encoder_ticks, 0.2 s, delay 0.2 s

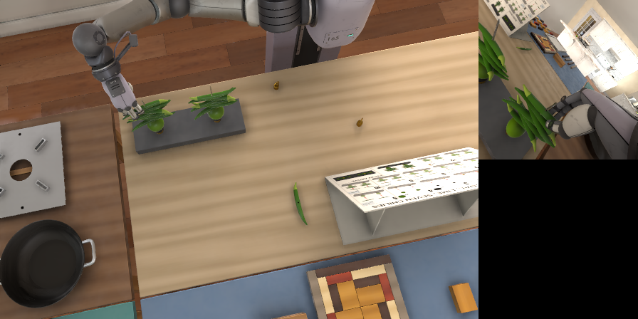R joints 116 124 99 89 -74 -95 -42, 223 -553 194, 3 7 -100, 97 22 5, 6, tips 12 29 104, 20 48 106, 5 48 105, -9 36 47. Torso joints 711. Base. Camera 699 -352 1109, -31 3 -95, 19 98 -3
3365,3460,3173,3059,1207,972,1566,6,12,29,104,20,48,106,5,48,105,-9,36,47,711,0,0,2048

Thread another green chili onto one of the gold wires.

3364,3458,3177,3057,1207,969,1567,15,12,24,105,21,52,106,5,53,106,-9,36,47,711,0,0,2048
